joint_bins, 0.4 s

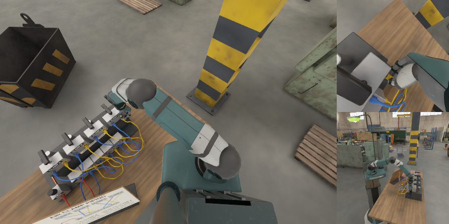R joints -57 64 75 43 101, 354 515 1001, -45 39 -80, 57 -56 -60, 6, tips 10 39 123, 22 60 125, 3 59 127. Torso joints 880. Base. Head 3 63. Camera 1 171 1812, 45 3 -89, 5 -100 0

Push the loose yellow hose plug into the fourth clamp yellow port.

128 126 131 127 128 0 128 128 128 128 128 128 128 128 128 128 128 128 128 128 128
